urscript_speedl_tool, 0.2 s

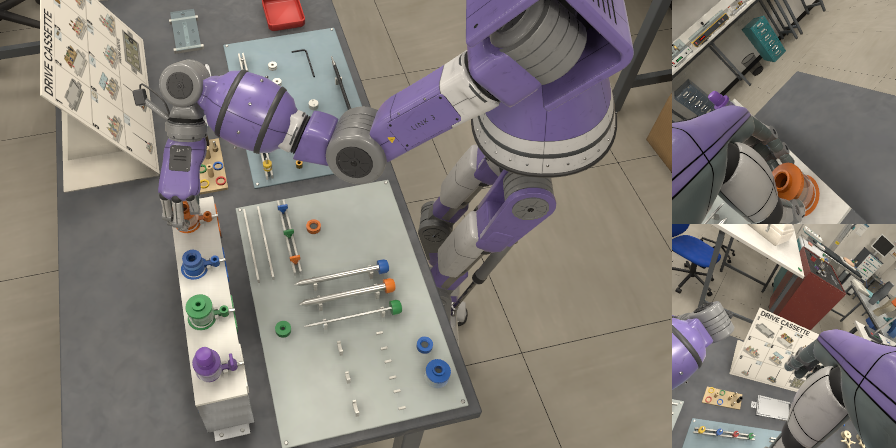R -59 661 954, 0 100 0, -99 0 11, 96, tips 15 -12 123, 21 106 124, 4 106 125, -13 107 122. L -257 982 713, 0 100 0, 10 0 100, 34, tips 16 -23 124, 24 -71 125, 6 -71 125, -10 -40 63. Base. Camera 1141, 0 82 57, 100 0 0

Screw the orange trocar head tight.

speedl(in_tool([0.000, 0.000, 0.000, 0.00, 0.00, 0.00]), a=5) # right
rq_move(0) # right
set_thumb([0.000, 0.000, 0.000]) # right
set_index([0.000, 0.000, 0.000]) # right
set_middle([0.000, 0.000, 0.000]) # right
set_ring([0.000, 0.000, 0.000]) # right
speedl(in_tool([0.003, -0.004, 0.003, 0.01, 0.00, 1.94]), a=5) # left
rq_move(205) # left
set_thumb([0.000, 0.000, 0.000]) # left
set_index([0.000, 0.011, -0.004]) # left
set_middle([0.000, 0.009, -0.005]) # left
set_ring([0.000, 0.000, -0.006]) # left
set_base([0.000, 0.000, 0.00])
